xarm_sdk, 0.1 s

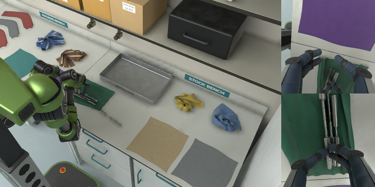R 490 56 34, 1 0 -100, -100 0 -1, 0, tips 0 -8 143, 12 8 144, -12 8 144. L 427 204 82, 0 0 -100, 99 17 0, 30, tips 0 24 146, 12 -23 147, -12 -23 147. Base. Camera -282 -909 1437, 53 35 -77, 54 -84 -1
right.set_servo_cartesian([490.2, 55.9, 34.3, -179.7, -0.2, -89.9])
right.set_gripper_position(0)
right.move_thumb(0.0, -8.2, 142.7)
right.move_index(11.5, 7.6, 143.6)
right.move_middle(-11.5, 7.8, 144.0)
left.set_servo_cartesian([427.3, 204.5, 82.2, -180.0, 0.2, 99.9])
left.set_gripper_position(202)
left.move_thumb(0.0, 23.9, 145.7)
left.move_index(11.5, -23.4, 146.9)
left.move_middle(-11.5, -22.8, 146.5)
base.move(0.0, 0.0, 0.0)

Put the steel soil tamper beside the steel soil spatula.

right.set_servo_cartesian([489.1, 59.9, 31.4, -179.7, 0.1, -89.9])
right.set_gripper_position(2)
right.move_thumb(0.0, 3.0, 137.2)
right.move_index(11.5, 1.2, 141.3)
right.move_middle(-11.5, 0.8, 140.6)
left.set_gripper_position(203)
left.move_thumb(0.0, 24.5, 145.8)
left.move_index(11.5, -23.7, 146.9)
left.move_middle(-11.5, -22.7, 146.6)
base.move(0.0, 0.1, 0.0)
